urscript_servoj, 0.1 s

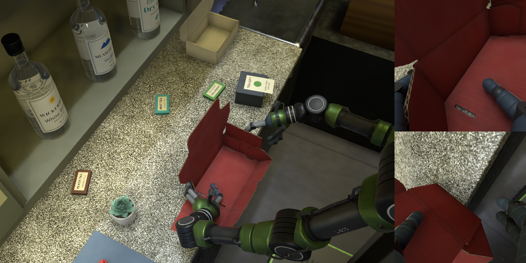R joints 8 -24 105 70 -39 99, 447 -165 83, 45 24 -86, -73 -46 -51, 106, tips 0 -63 145, 12 60 147, -12 60 147. L joints 9 16 43 58 -88 -38, 550 79 28, 54 -77 -33, -83 -44 -33, 65, tips 0 41 145, 12 -40 146, -12 -40 146. Torso joints 824. Base. Camera 253 672 1287, 27 -51 -82, -88 -47 0
servoj([0.1401, -0.4112, 1.8328, 1.2150, -0.6793, 1.7213]) # right
rq_move(41) # right
set_thumb([0.000, -0.063, 0.145]) # right
set_index([0.012, 0.060, 0.147]) # right
set_middle([-0.012, 0.060, 0.147]) # right
servoj([0.1495, 0.2796, 0.7448, 1.0090, -1.5400, -0.6572]) # left
rq_move(124) # left
set_thumb([0.000, 0.041, 0.145]) # left
set_index([0.012, -0.040, 0.146]) # left
set_middle([-0.012, -0.040, 0.146]) # left
set_torso([0.824])
set_base([0.000, 0.000, 0.0000])

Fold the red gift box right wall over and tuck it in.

servoj([0.0250, -0.4565, 1.8659, 1.1262, -0.4751, 1.9683]) # right
rq_move(17) # right
set_thumb([0.000, -0.071, 0.144]) # right
set_index([0.012, 0.065, 0.147]) # right
set_middle([-0.012, 0.065, 0.147]) # right
servoj([0.1447, 0.2697, 0.7466, 0.9966, -1.5083, -0.6666]) # left
rq_move(110) # left
set_thumb([0.000, 0.050, 0.145]) # left
set_index([0.012, -0.037, 0.146]) # left
set_middle([-0.012, -0.041, 0.146]) # left
set_base([0.000, 0.000, -0.0001])
